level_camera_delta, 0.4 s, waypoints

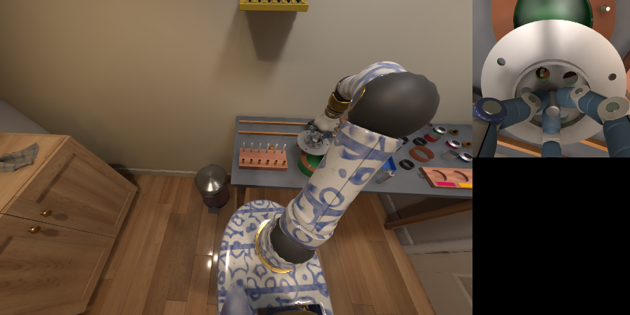R 357 541 465, 1 100 2, -99 0 14, 7, tips 0 -10 146, 11 6 146, -10 6 146. Base. Camera 672, 0 83 56, 100 0 0

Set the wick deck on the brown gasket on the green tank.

R522524444499508500507t500520488i474486481m526485481 B500500500
